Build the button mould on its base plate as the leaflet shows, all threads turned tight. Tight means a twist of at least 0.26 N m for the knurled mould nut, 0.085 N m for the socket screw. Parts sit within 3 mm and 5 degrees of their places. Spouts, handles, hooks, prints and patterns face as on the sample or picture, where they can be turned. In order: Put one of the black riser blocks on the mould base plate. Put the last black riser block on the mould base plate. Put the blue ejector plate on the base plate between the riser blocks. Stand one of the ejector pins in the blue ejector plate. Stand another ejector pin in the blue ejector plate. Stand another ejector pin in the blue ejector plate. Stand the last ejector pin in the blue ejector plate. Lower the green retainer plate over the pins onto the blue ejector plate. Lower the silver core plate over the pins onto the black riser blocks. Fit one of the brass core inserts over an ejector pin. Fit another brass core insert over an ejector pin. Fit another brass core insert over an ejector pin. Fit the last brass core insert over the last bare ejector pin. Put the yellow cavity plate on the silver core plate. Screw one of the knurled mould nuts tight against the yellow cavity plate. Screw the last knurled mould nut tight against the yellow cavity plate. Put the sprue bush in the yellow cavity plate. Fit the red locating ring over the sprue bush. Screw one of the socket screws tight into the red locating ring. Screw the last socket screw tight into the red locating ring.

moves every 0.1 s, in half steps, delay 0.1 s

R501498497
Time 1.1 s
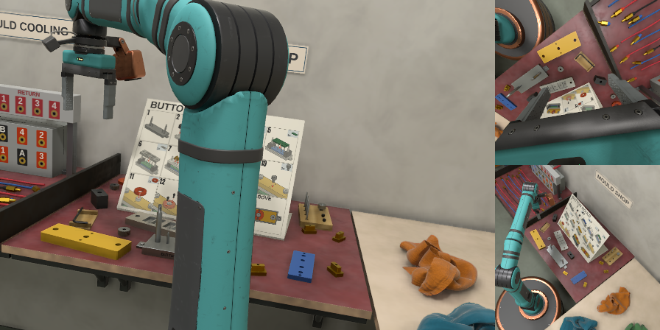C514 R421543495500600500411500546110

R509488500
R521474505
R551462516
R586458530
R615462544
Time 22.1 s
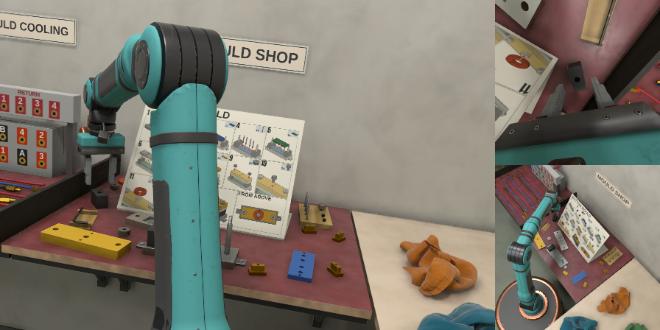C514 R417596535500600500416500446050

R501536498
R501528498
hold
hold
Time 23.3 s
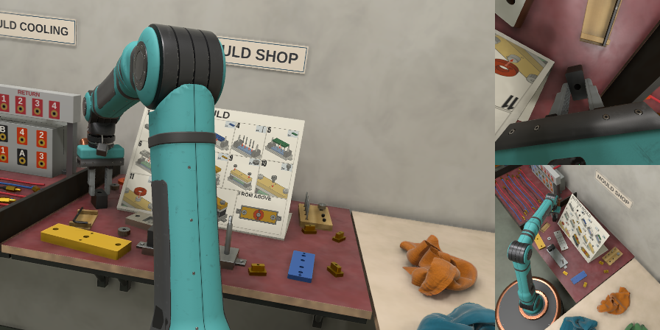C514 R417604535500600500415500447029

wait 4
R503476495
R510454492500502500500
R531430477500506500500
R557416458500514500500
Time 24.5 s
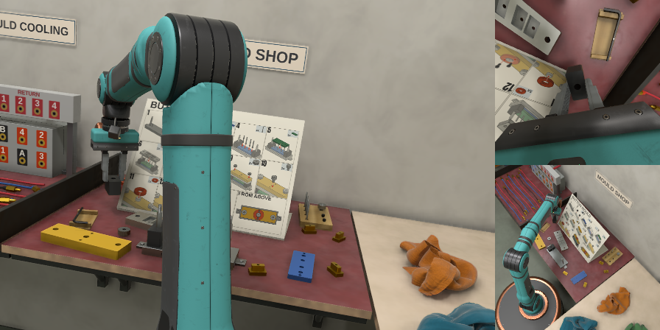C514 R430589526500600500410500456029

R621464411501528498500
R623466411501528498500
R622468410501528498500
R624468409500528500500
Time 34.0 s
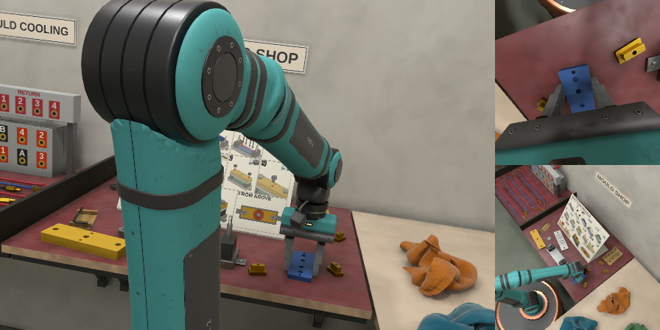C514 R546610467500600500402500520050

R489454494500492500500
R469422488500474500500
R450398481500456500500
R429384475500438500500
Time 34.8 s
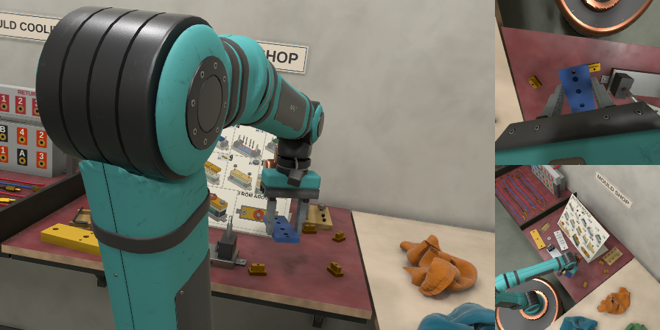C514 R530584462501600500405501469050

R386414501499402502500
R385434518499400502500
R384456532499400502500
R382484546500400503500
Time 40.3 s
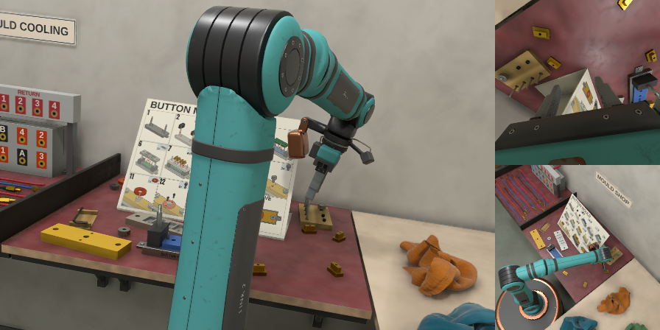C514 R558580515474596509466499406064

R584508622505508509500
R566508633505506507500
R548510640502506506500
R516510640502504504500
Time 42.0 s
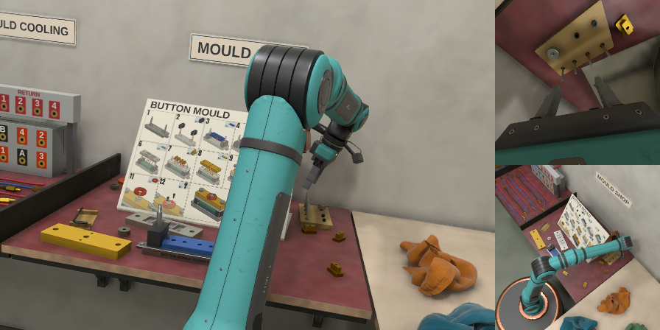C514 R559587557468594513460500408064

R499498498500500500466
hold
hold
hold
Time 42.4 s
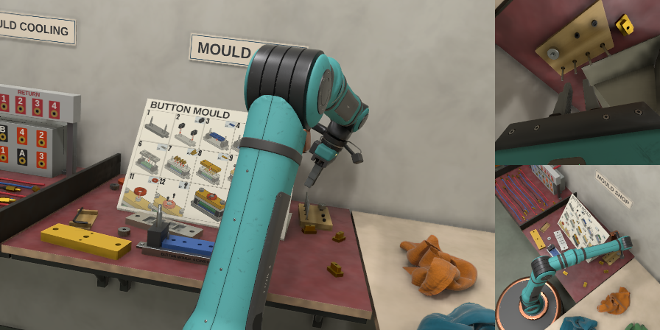C514 R559587557469594514460500408021

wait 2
R499506498
R498522501
R498540501
R498554501
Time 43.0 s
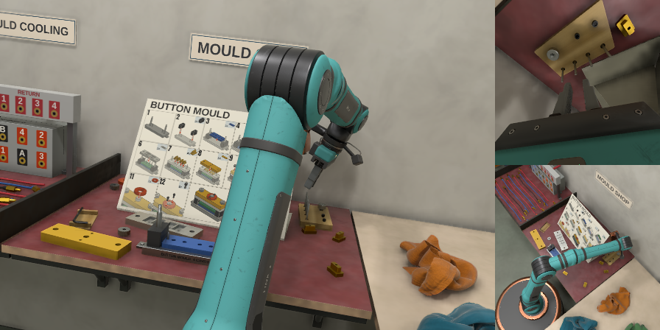C514 R559589558469594513460500408021

R499556498
R499548498
R499532498
R499516498
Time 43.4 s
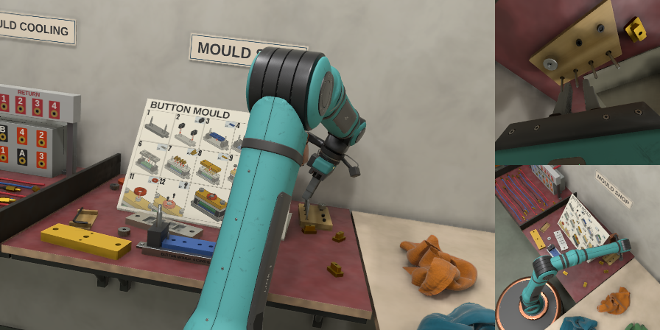C514 R559598558468594513460499408021

hold
hold
hold
R499498498502500499479
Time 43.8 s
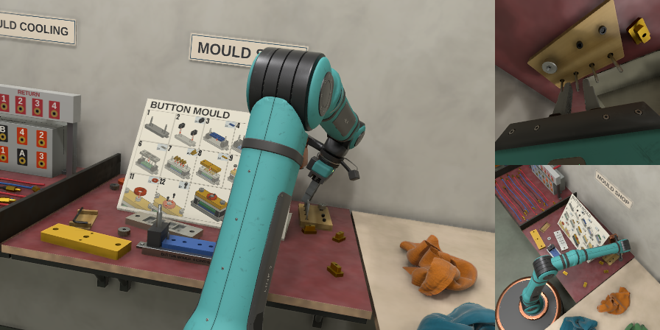C514 R559599558469594513460500408021

hold
hold
R499498498500500500500
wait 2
R499486498
R501474497
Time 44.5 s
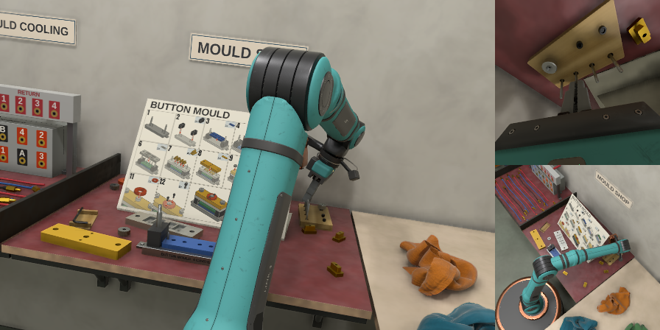C514 R559599558469594514460500408003

R502462499
R509454496
R540454491
R571456478
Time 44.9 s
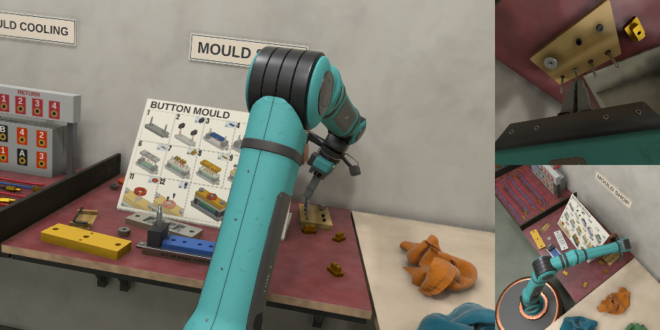C514 R560594558469594514460500408003

R585462445500502500500
R579466411500504500500
R543468379500506500500
R506468361500506500500
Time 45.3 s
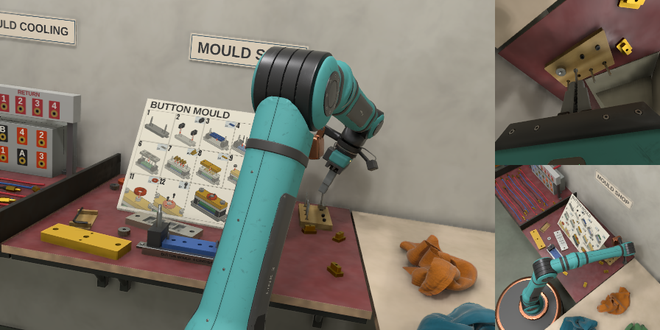C514 R570589552468594514459500409003

R469470358500506500500
R442472362499506498500
R418476371499506498500
R401480379499506498500
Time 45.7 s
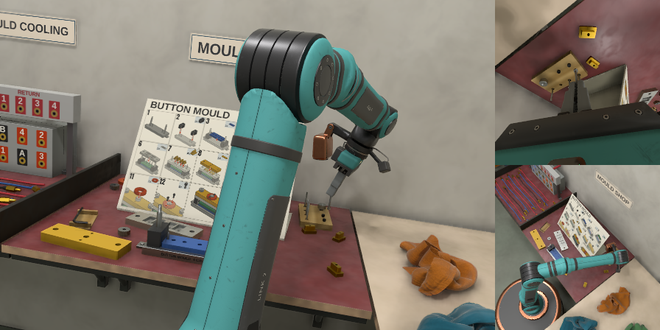C514 R568585529469594516456501410003

R388484391498506501500
R378488401
R369490412498504501500
R362494419
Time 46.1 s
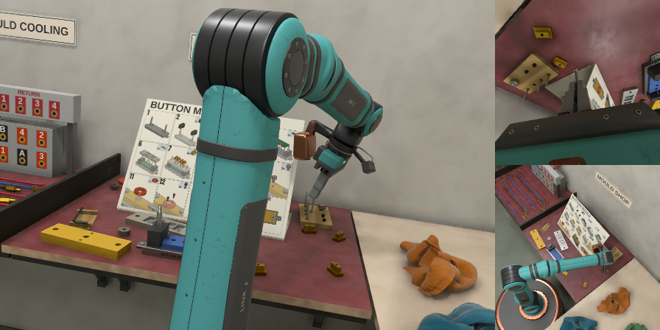C514 R551582512470594516453500412003

R358494426500504500500
R357496429
R356496432
R356498433501502502500
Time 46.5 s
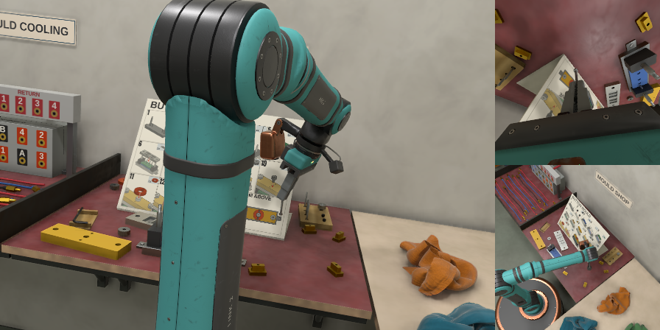C514 R529582501471594516452500412003

R356498434
R356498434501504502500
R355496434
R355498435
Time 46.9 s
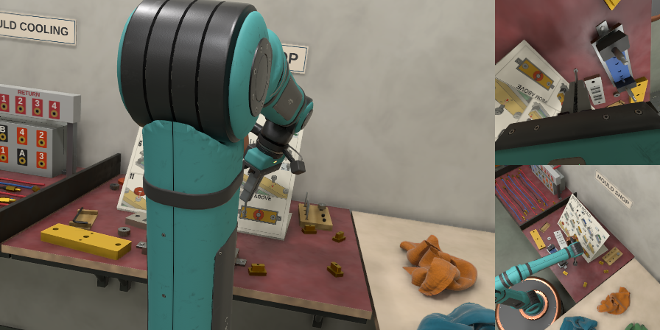C514 R510582492471594517451501413003

R355502436499502503500
R360512438499502503500
R378528446
R403544457501502502500
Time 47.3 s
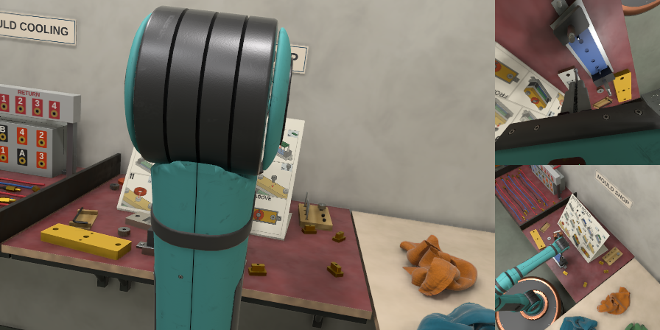C514 R486583481471594517449500414003

R437548472
R465544484
R484530493
hold
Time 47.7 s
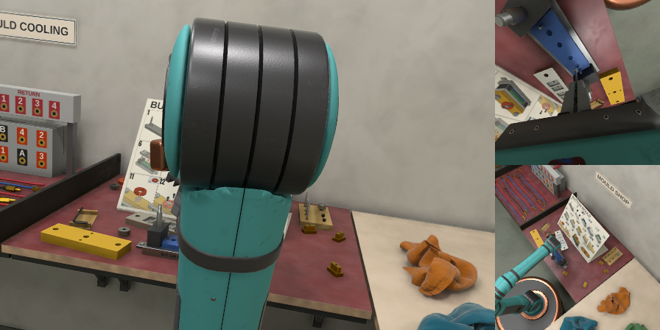C514 R476589477471594518449500414003

hold
hold
hold
R499502498
R499506498
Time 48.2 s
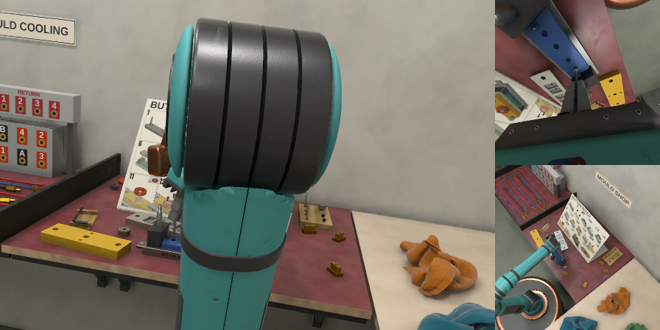C514 R475592477471594518449500414003

R499510498
R500510500
R500510500
R499510498
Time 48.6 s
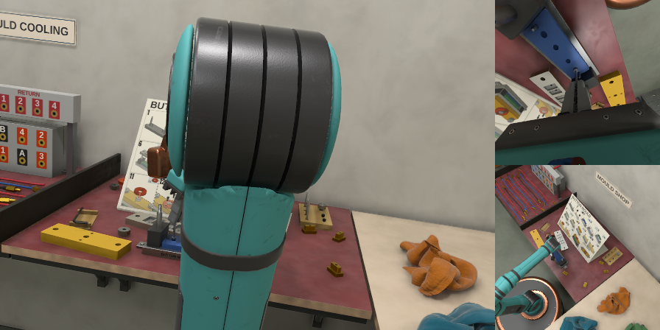C514 R475593477471594518449500414003

hold
R499504498
hold
hold
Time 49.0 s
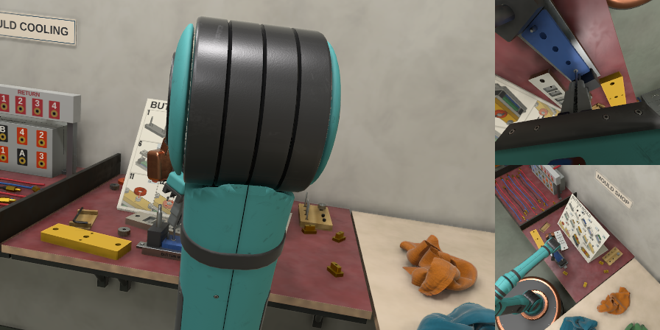C514 R475595477471594518449500414003

R499498498500500500518
hold
hold
hold
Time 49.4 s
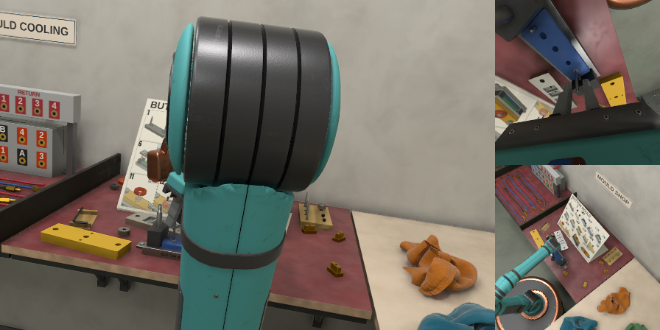C514 R475595477471594518449500414021

R499496498
R499478498
R503456501
R517428506
R539412514
R574420530
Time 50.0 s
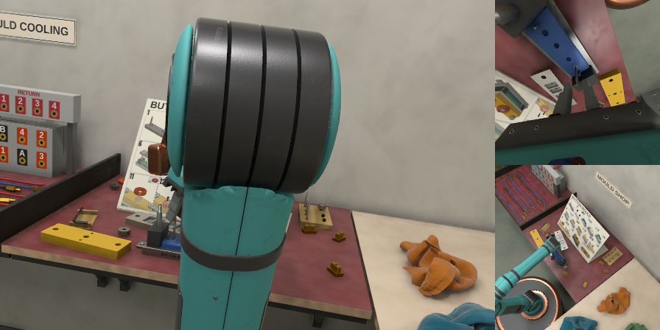C514 R477588478471594518449500414021

R604438545
R626464555
R638484559
R644494561
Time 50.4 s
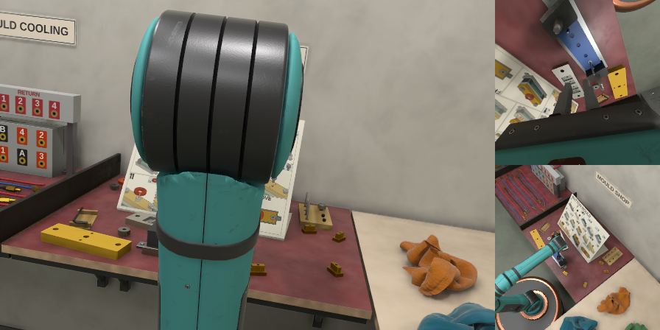C514 R489579483470594518449500414021

R646498561499500498500
R646500561
R646500561
R646500562
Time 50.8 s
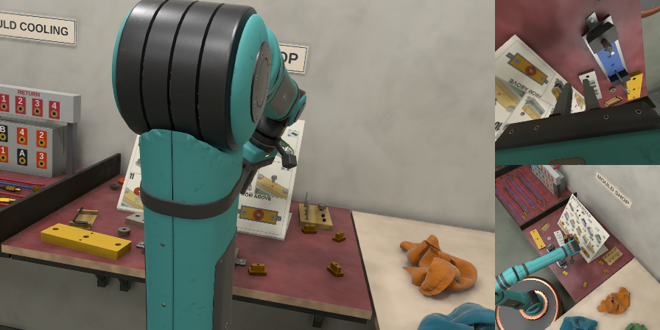C514 R511578493470594517449500414021

R646500562501498497500
R646500564
R645502567500498496500
R640504573
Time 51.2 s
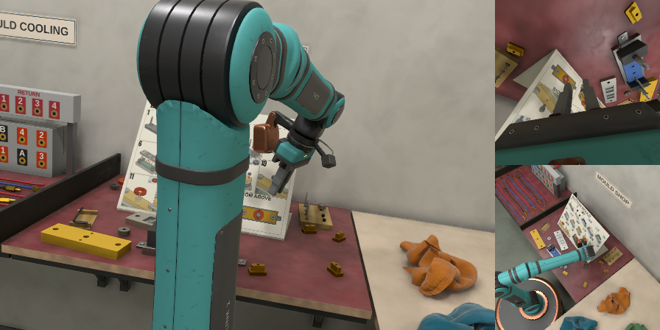C514 R533578502470594517449500414021

R636504578498498497500
R629504587498498497500
R623506595497496495500
R610508607496494493500
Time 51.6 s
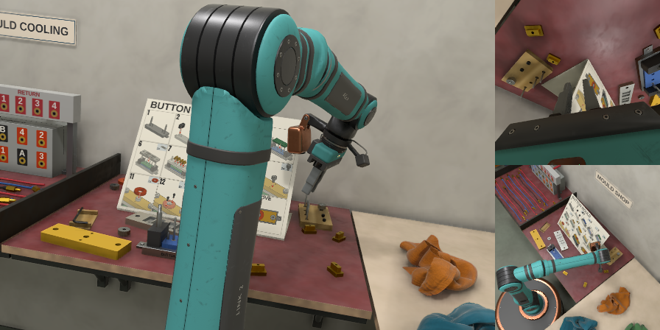C514 R554579514471594516450500413021

R598510619497492490500
R578512631497492490500
R561514640496490489500
R543516645496490488500
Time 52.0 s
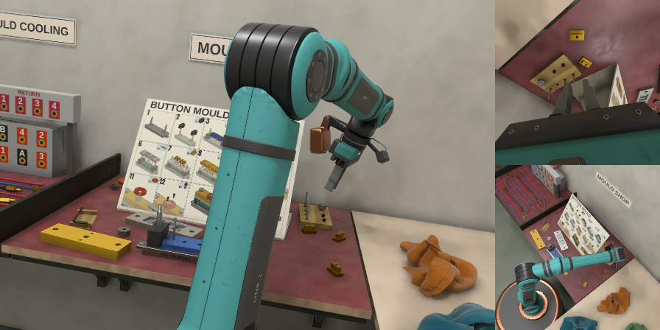C514 R570580531474596513453500412021

R526516646496490488500
R492514638496490488500
R456510621497492490500
R424512588
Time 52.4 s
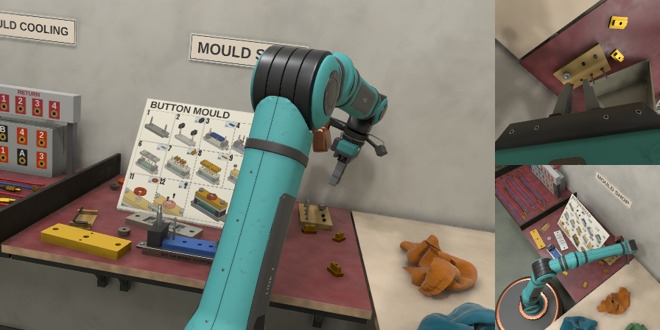C514 R575583556480598509459500409021

R411512555
R425518529
R449520514
R474518505
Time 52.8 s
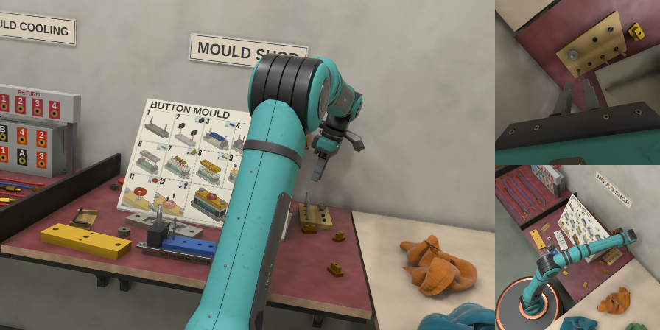C514 R564585565482598508460500408021

hold
hold
hold
hold
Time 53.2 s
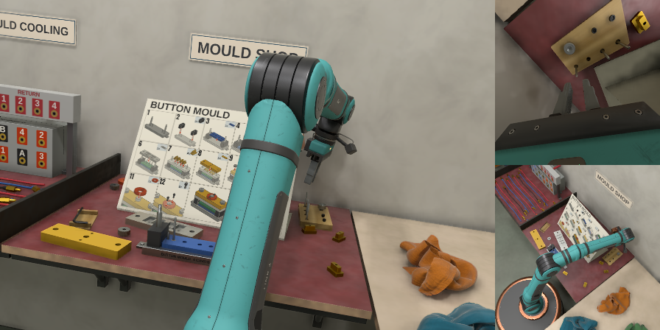C514 R561588566482598508460500408021

R498514501
R498532501
R496550502
R497558499
R499552498
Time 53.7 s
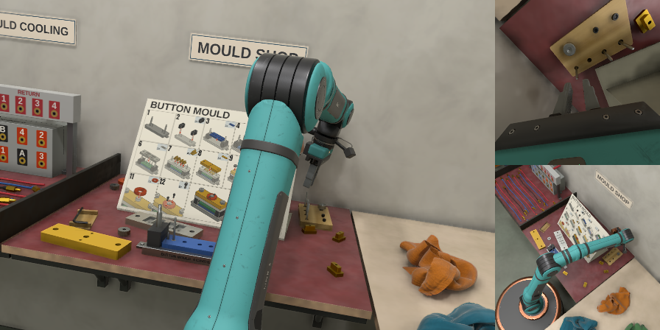C514 R560593567482598508460500408021

R499542498
hold
R499510498
hold
